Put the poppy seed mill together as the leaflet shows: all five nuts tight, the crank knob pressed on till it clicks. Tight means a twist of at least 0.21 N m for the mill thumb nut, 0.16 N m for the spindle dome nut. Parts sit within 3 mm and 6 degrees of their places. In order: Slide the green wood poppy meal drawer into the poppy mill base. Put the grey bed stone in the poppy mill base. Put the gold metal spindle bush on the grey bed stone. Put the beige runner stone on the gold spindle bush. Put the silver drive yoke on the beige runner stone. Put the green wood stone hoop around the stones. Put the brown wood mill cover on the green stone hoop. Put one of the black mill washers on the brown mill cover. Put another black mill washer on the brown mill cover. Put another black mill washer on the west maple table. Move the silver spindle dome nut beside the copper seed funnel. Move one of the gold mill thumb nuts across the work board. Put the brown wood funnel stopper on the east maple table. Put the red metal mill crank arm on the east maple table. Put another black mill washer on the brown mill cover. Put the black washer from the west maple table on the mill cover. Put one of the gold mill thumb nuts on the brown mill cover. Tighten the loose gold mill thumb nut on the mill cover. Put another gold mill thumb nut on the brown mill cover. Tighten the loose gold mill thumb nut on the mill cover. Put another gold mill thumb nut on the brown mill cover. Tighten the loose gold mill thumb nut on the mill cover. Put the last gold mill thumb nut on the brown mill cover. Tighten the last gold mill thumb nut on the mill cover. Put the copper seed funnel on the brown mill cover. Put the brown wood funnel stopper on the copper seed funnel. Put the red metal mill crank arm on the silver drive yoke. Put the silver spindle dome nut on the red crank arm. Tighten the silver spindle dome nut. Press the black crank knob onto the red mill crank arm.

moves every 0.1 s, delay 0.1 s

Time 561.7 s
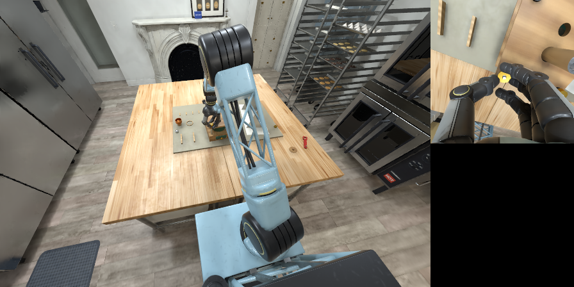C550 R493677439500600500588500547017t500483674i530503676m500523678r470496672e505536350

R498499498500524500500t500517492i500499499m500480492r500503501
R499499498500518501500t500519491i500498499m500478492r500501501
R500499498500510501500t500522489i500496498m500477491r500499499
Ri500497499
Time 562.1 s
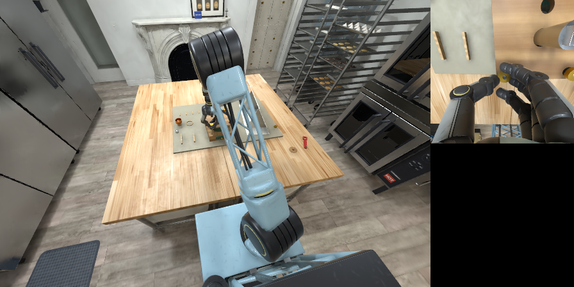C550 R492677439500600500599500514017t500483674i530503675m500523678r470497673e500537348

Rt500523489i500496499m500475490r500497499
hold
hold
hold
hold
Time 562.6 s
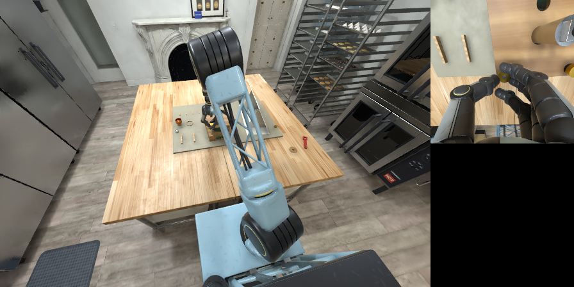C550 R492677439500600501599500511017t500483674i530502676m500523678r470494672e500537348

hold
R500499497499505500500
R500499497499512500500
R499499497500520500500i500498500m500474490
R499499497500525501500
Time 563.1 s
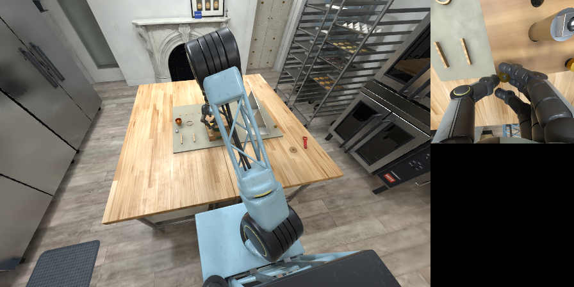C550 R492676439501600500600499499017t500483674i530501675m500523678r470494672e498537347

R499499497499527501500
R499500497499527500500
R499500497499523500500i500502501
R499499496500517500500
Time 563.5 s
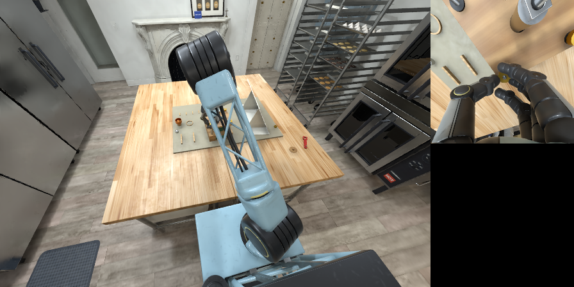C550 R491676440501600500592500461016t500484674i530498675m500523678r470494672e493539346

R500500495500510500500i500505502m500473489
hold
Ri500508504
hold
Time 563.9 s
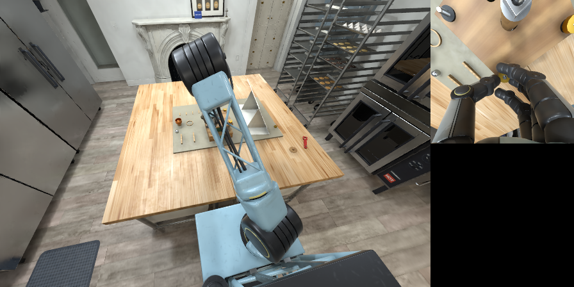C550 R491676440501600501587500451015t500484674i530496674m500523678r470494672e491540346

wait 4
R501500495499500501500t500511495i500504502m500485495
Rt500499500i500501500m500499500
R501500495499499500500m500501500r500501500
R500500495500498500500
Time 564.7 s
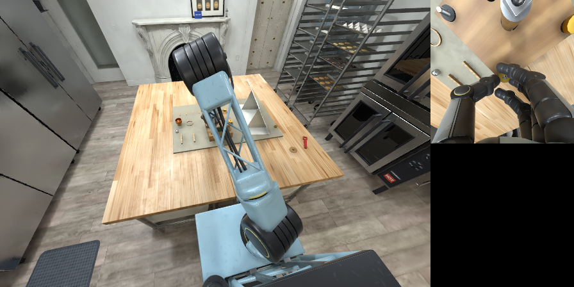C550 R491676440500600500587500451017t500483674i530496673m500523678r470494672e491540346

R500501496500496500500t500501499i500504501m500501499r500502500
R500501496499493500500t500500499i500505502m500501500
R500501495499488500500t500496499i500510502m500505500r500506501
R501501495500481500500t500490500i500522505m500508500r500518504
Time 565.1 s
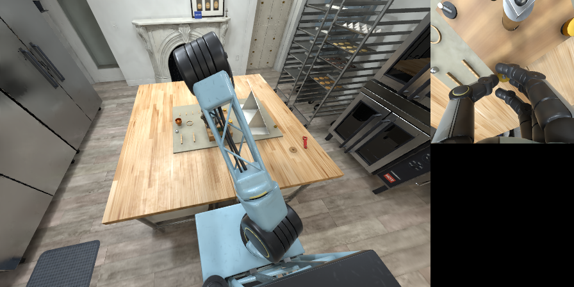C550 R491676440500600500590500456020t500481675i530495672m500524678r470496672e492540346

R503501495500469500500t500486501i500533505m500509500r500521504
R504501495499459500500t500490501i500534506m500506500r500522504
R506502495499453500500t500496501i500535506m500502500r500516503
R506501497499452500500t500500501i500532504m500499500r500510502
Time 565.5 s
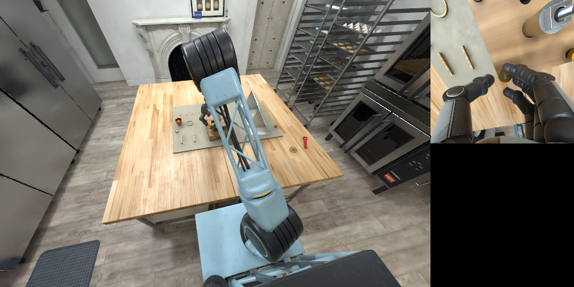C550 R492676439500600501600500496040t500470675i530515674m500533678r470516676e497537347

R504499501499452500500t500502501i500505501m500497500
R503500502499453500500i500492500
R504500502500453501500i500487500m500497500r500502500
R504500502500454501500i500491500m500497500
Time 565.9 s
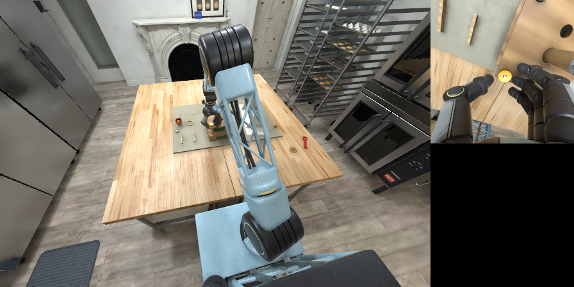C550 R494676439501600500579500562038t500470676i530536678m500531678r470526678e507536350

R503499502500462500500m500497500
R501500503500472500500m500497500
R500500501500484500500
hold
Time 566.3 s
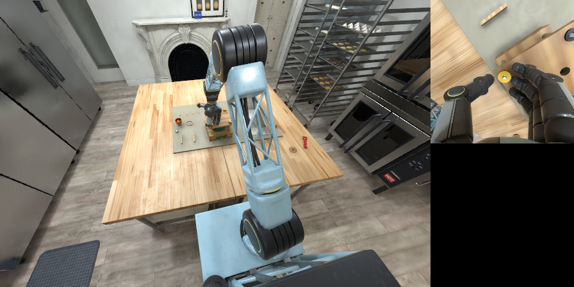C550 R494676440500600500533500594034t500471676i530527678m500528678r470527678e514535352

hold
hold
hold
hold
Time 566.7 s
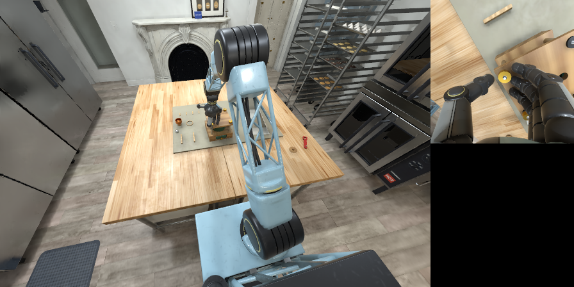C550 R495676440500600500529500596033t500471676i530527678m500527678r470527678e515535353

hold
R501499502t500504500i500496500m500496500r500497500
R502499503t500505500i500495500m500495500r500496500
R501500502500501500500t500505500i500495500m500495500r500496500
R500500501t500505500i500495500m500495500r500496500
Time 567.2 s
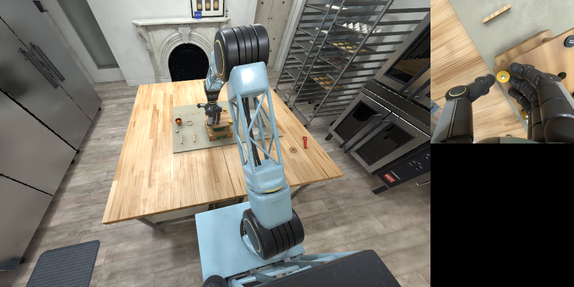C550 R495676441500600500529500596026t500474676i530523678m500523678r470524678e515535353

R500500500t500505500i500495500m500495500r500496500
R501500500500501500500t500505500i500495500m500500499r500496500
Rt500500499i500495500r500496501
R500500500i500495500m500501500r500496501
